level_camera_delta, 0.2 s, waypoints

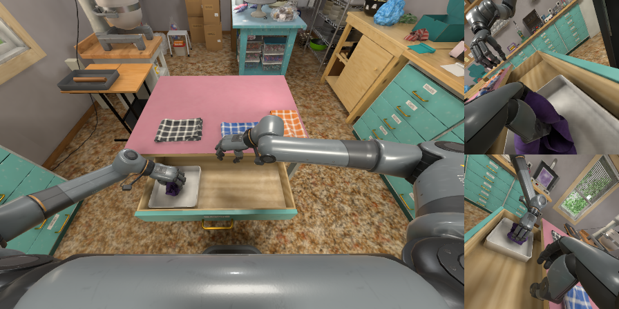R -14 506 345, -12 99 5, -95 -13 29, 39, tips 17 19 123, 26 74 125, 6 75 125, -15 75 121. L -248 645 291, 15 99 -1, -99 15 -1, 15, tips 18 -31 123, 25 -63 124, 6 -62 125, -14 -58 121. Base. Head 0 54. Camera 696, 0 81 58, 100 0 0

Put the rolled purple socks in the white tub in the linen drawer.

R500500500500500500501t500500500i500499500m500499500r500500500 L504503499500500501499t500499500i500501500m500500499r500500500 B500500500 E500499
